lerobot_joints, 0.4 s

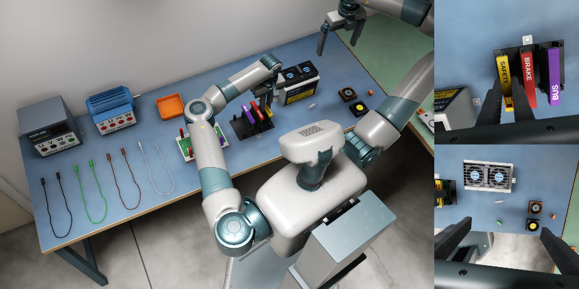R joints -5 120 19 107 -58 92 -141, 442 -495 356, 0 0 -100, -26 -97 0, 128. L joints 88 -15 -89 74 88 -90 -102, 518 -243 95, 0 0 -100, 19 98 0, 17. Torso joints 650. Base. Camera -219 449 1478, 44 -26 -86, -56 -83 -3
{"right_j1.pos": -4.8, "right_j2.pos": 120.2, "right_j3.pos": 18.9, "right_j4.pos": 107.3, "right_j5.pos": -57.8, "right_j6.pos": 92.2, "right_j7.pos": -140.6, "right_grip.pos": 100, "left_j1.pos": 88.3, "left_j2.pos": -15.1, "left_j3.pos": -89.4, "left_j4.pos": 73.7, "left_j5.pos": 88.1, "left_j6.pos": -90.4, "left_j7.pos": -102.4, "left_grip.pos": 13, "t1.pos": 649.8, "forward.pos": 0.0, "left.pos": 0.0, "turn_left.pos": 0.0}

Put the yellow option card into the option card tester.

{"right_j1.pos": -4.7, "right_j2.pos": 120.1, "right_j3.pos": 18.9, "right_j4.pos": 107.3, "right_j5.pos": -57.8, "right_j6.pos": 92.3, "right_j7.pos": -140.5, "right_grip.pos": 100, "left_j1.pos": 90.1, "left_j2.pos": -15.3, "left_j3.pos": -87.7, "left_j4.pos": 73.7, "left_j5.pos": 89.4, "left_j6.pos": -92.0, "left_j7.pos": -102.3, "left_grip.pos": 0, "t1.pos": 649.9, "forward.pos": 0.1, "left.pos": 0.0, "turn_left.pos": 0.0}
